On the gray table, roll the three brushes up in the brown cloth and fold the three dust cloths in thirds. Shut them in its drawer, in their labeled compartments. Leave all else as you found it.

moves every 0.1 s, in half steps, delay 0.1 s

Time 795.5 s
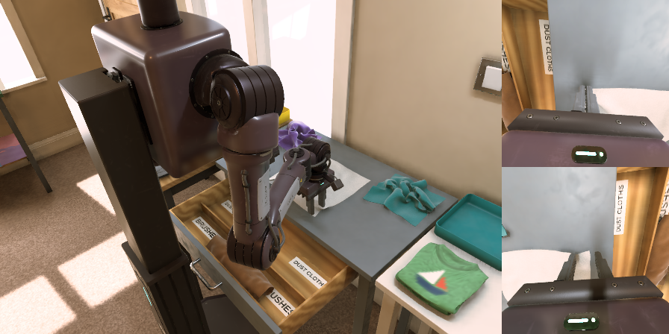C537 R532698450503600502420504440036e487641371 L495702500503600502580497560002e414642472

R500524503499500502500
R500514500
hold
hold
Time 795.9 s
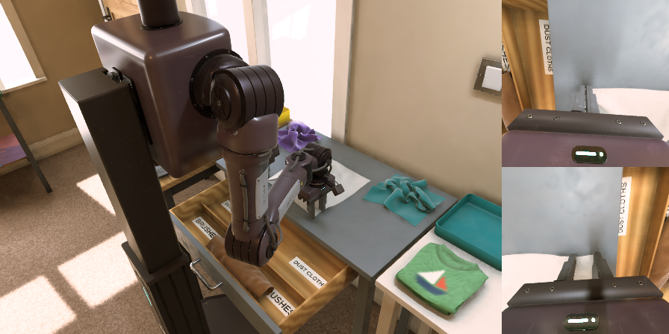C537 R533703451502600501420502440036e486641373 L495702500503600502580497560002e414642472

hold
R498502499
R498504499
R498504499
R498504499
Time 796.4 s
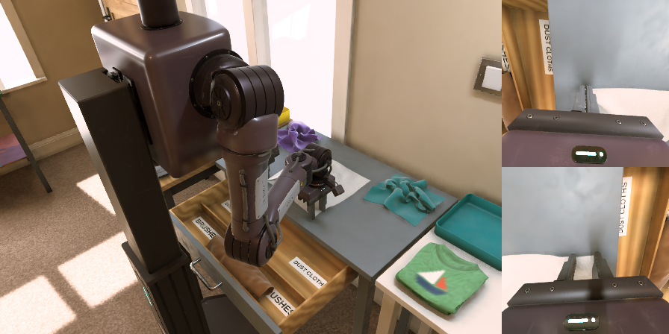C537 R533703451502600501420502440036e486641373 L495702500503600502580497560002e414642472

R498504499
R498504499
hold
R498504499
